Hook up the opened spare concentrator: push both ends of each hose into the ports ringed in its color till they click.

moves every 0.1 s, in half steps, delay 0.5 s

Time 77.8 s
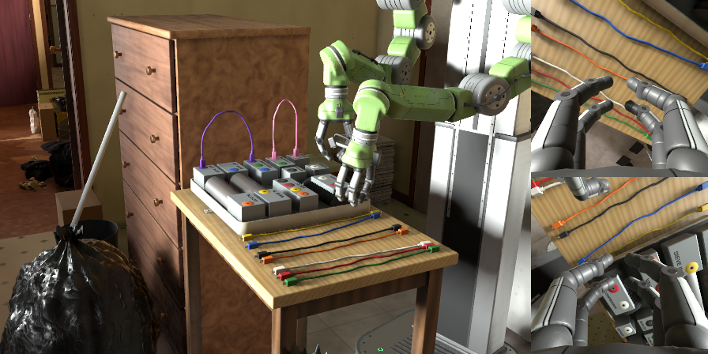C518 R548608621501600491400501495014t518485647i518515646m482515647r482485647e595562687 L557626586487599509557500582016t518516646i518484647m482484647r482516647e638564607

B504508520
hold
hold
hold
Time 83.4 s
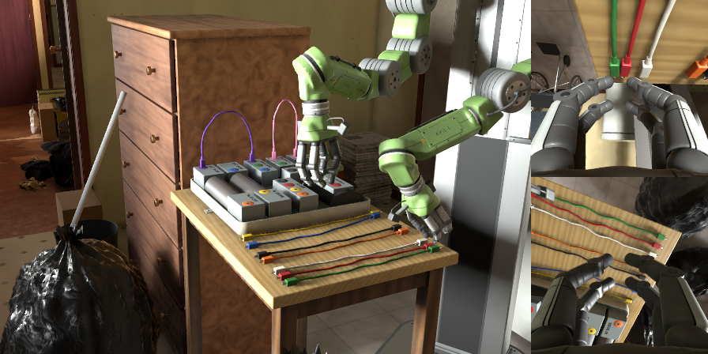C518 R532606568509599492430500428014t518485647i518515646m482515647r482485647e574557633 L607646585549584523458500591016t518516646i518484646m482484647r482516647e641559594

Re498498499 L494504521505502494500e477504500
L490506525503502492500
L489508527503502492500
L492510519
L498514509
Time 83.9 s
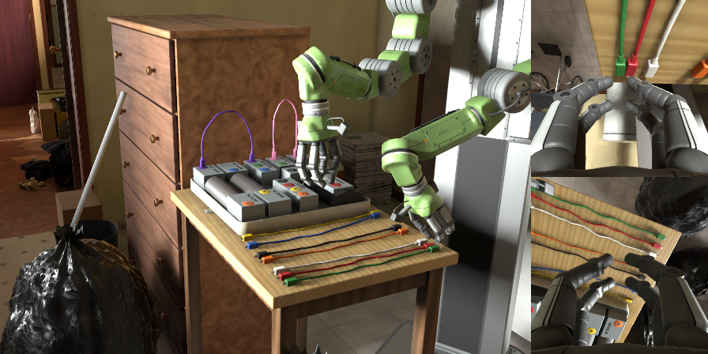C518 R532606568509599492430500428014t518485647i518515646m482515647r482485647e574557633 L607646584549584522458501591016t518516646i518484646m482484647r482516647e642559593

L499510507
L497504513
L495502522
L493502525
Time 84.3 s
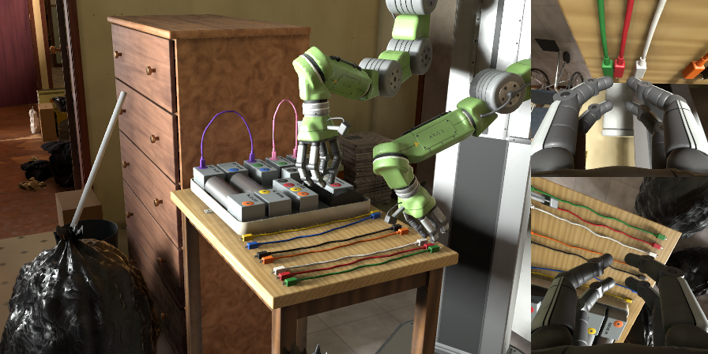C518 R532606568509599492430500428014t518485647i518515646m482515647r482485647e575557633 L605647588554581524459500591016t518516646i518484646m482484647r482516647e636559594

L492502527t500500501
L493500522i500501501
L498492509
L505486494
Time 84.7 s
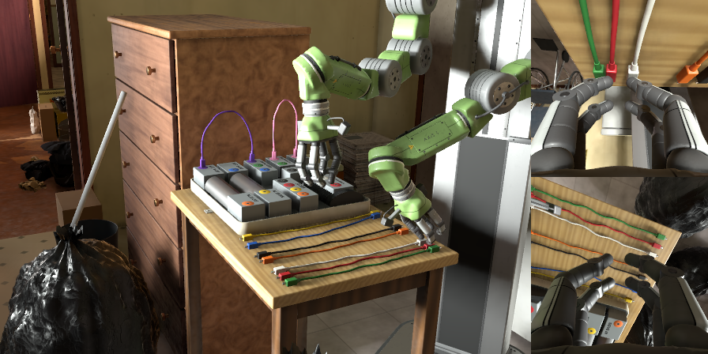C518 R532606568509599492430500428014t518485647i518515646m482515647r482485647e575557633 L604649590554580524459500591016t518516646i518483646m482484647r482516647e634559594

L513488480499498502500
L519490469499498504500
L520492465498500506500
L518492464498502506500
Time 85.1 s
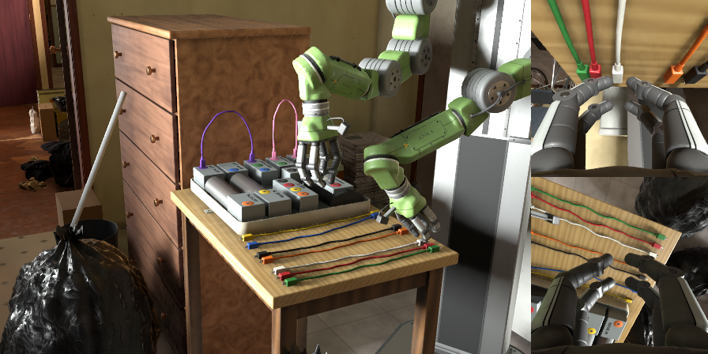C518 R532606568509599492430500428014t518485647i518515646m482515647r482485647e575557633 L602649595554580524459500591016t518516647i518484647m482484647r482516647e633559596

L517492465496500505500
L518494468498500503500
L512496481
Le519536505
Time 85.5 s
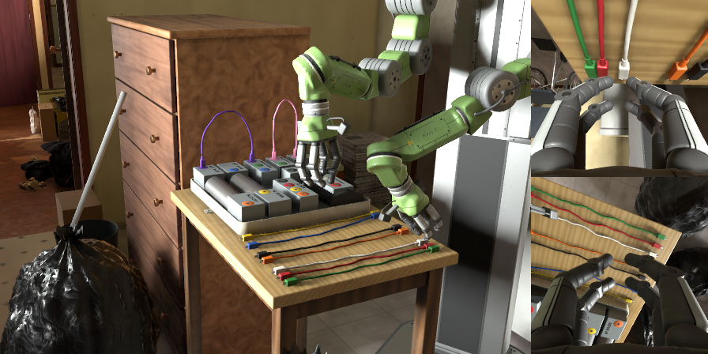C518 R532606568509599492430500428014t518485647i518515646m482515647r482485647e575557633 L604647592553581524459500591015t518516647i518485647m482484647r482516647e636558595

Le517536508
Le517538508
hold
hold
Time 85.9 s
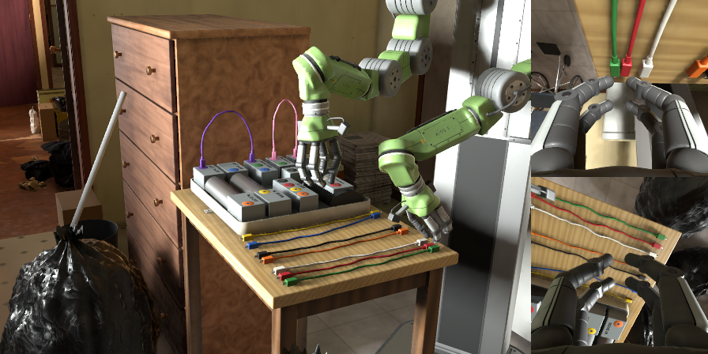C518 R532606568509599492430500428014t518485647i518515646m482515647r482485647e575557633 L607646585550584523459500591015t518516647i518485647m482484647r482516647e641559593

L499502512501500498500
L494504521501500496500
L489506527502500494500
L489508527502498494500
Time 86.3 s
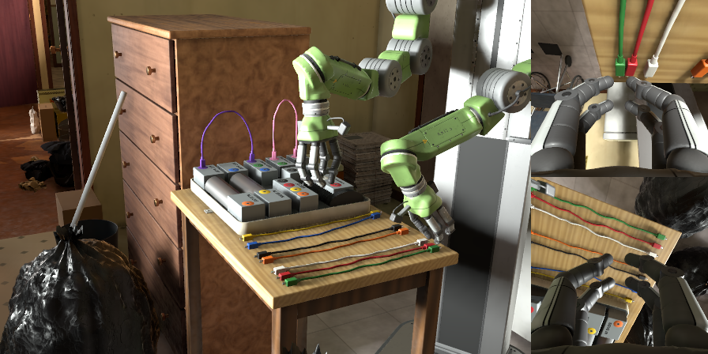C518 R532606568509599492430500428014t518485647i518515646m482515647r482485647e575557633 L608646584550584522459500591015t518516647i518485647m482484647r482516647e641558593

L494512518502498497500
L498514509501500498500
L499510507
L497504513
L495502522t500501500i500499500
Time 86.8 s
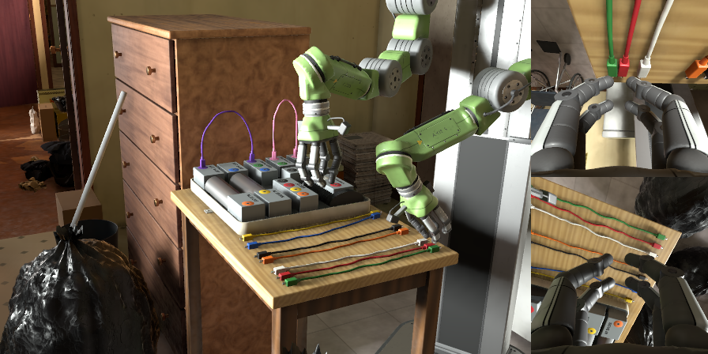C518 R532606568509599492430500428014t518485647i518515646m482515647r482485647e575557633 L606647587552582523459500591015t518516647i518485647m482484647r482516647e638558594

L492502527
L492502527
L494502521
L498494509
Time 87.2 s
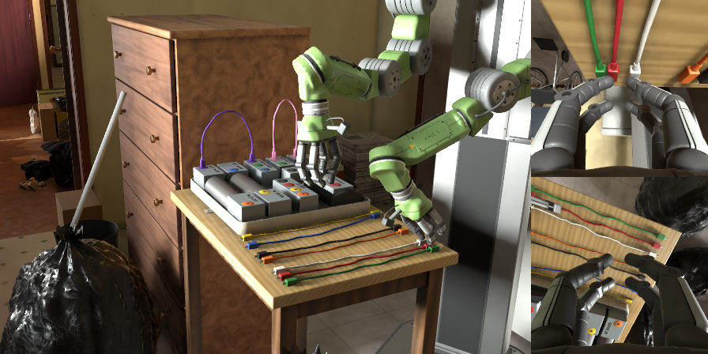C518 R532606568509599492430500428014t518485647i518515646m482515647r482485647e575557633 L605649590554581524459500591015t518515647i518485647m482484647r482516647e634558594

L505486497
L513486480499500504500
L519490469
L520492465498500506500
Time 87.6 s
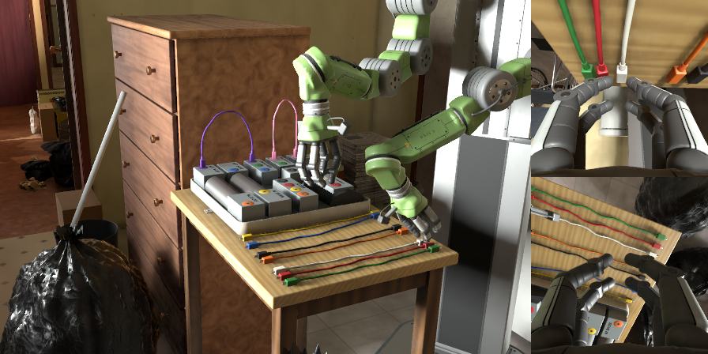C518 R532606568509599492430500428014t518485647i518515646m482515647r482485647e575557633 L603649594554581524459501591016t518516647i518484647m482484647r482516647e633558595

L518492464498500506500
L518492464496500505500
L518494468498500503500
L512496481
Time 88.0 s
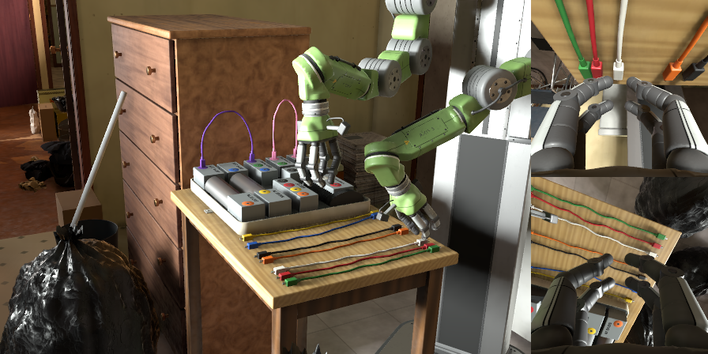C518 R531606568509599492430500428014t518485647i518515646m482515647r482485647e575557633 L603648594553581524459500591016t518516647i518484647m482484647r482516647e634557595

hold
hold
hold
L496502512501500498500
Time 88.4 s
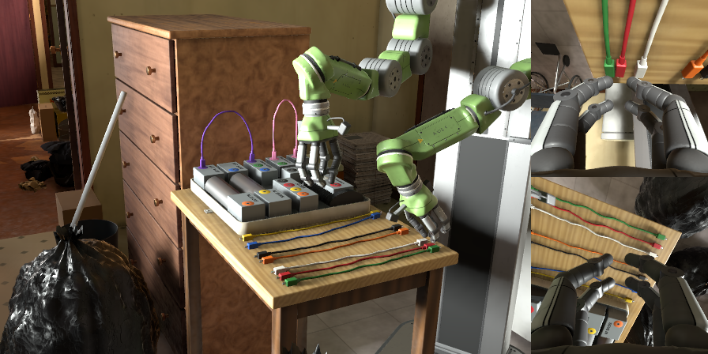C518 R532606568509599492430500428014t518485647i518515646m482515647r482485647e575557633 L606646586550584523458500591016t518516647i518484647m482484647r482516647e640558594

L493504522502498494500
L489506527503498492500
L489508527503498492500
L492512519
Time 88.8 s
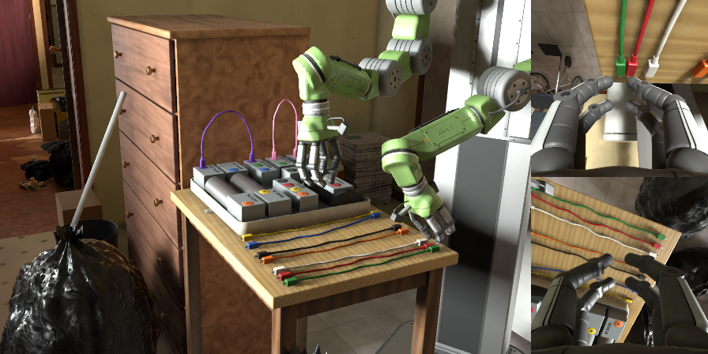C518 R532606568509599492430500428014t518485647i518515646m482515647r482485647e575557633 L608646584549584522459500591016t518516647i518484647m482484647r482516647e641558593

L500514510501500498500
L500510510
L496502515
L494502523i500501500
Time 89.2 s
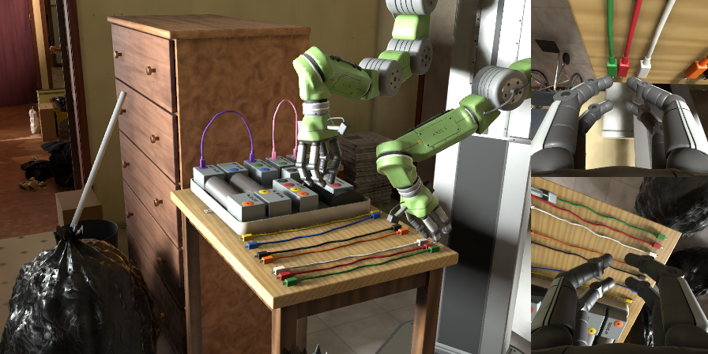C518 R532606568509599492430500428014t518485647i518515646m482515647r482485647e575557633 L606647587552582524458500591016t518516647i518484647m482484647r482516647e637557593

L491502528t501500500
L489502530
L491500524
L499494512
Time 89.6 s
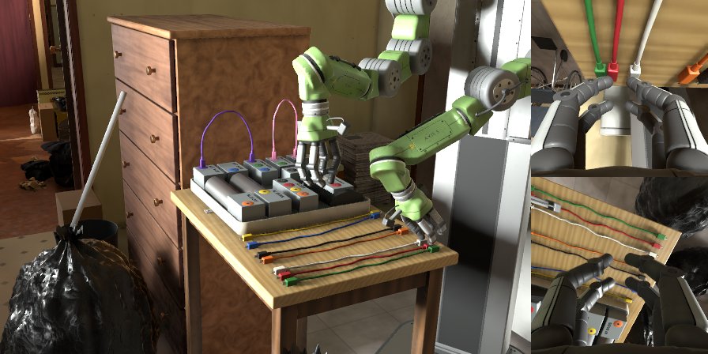C518 R532606568509599492430500428014t518485647i518515646m482515647r482485647e575557633 L605649590554580525458500591016t518516647i518483647m482484647r482516647e634557593

L507488495
L515486478499500504500
L519488466498500506500
L523492462498500506500
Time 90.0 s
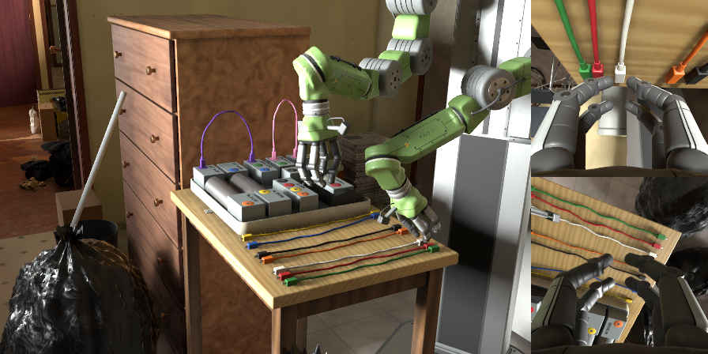C518 R532606568509599492430500428014t518485647i518515646m482515647r482485647e575557633 L602649595554581525458500591016t519516647i518484647m482484647r482516647e632557595

L520492462498500503500
L518492464498500503500
L516494467496500505500
L513496480
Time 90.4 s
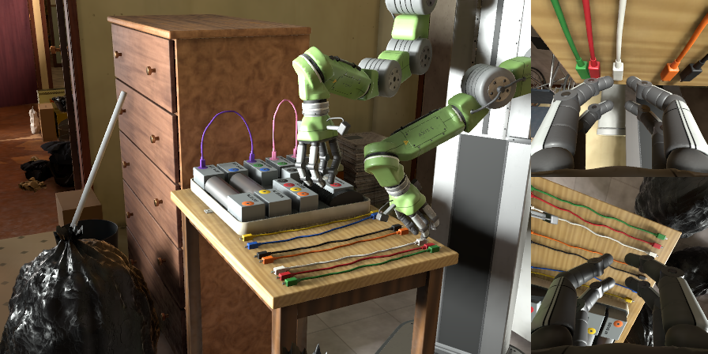C518 R531606568509599492430500428014t518485647i518515646m482515647r482485647e575557633 L602648594553581525458500591016t519516647i518484647m482484647r482516647e633556595

hold
L503498500500500500500
hold
L500500503
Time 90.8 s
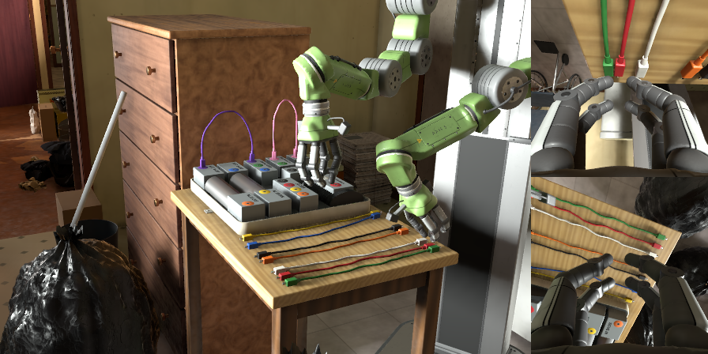C518 R532606568509599492430500428014t518485647i518515646m482515647r482485647e575557633 L606646587550583524457500591016t519516647i518484647m482484647r482516647e639556593

L496502512502500497500
L491504521502502494500
L489506527503502492500
L490508525503500492500
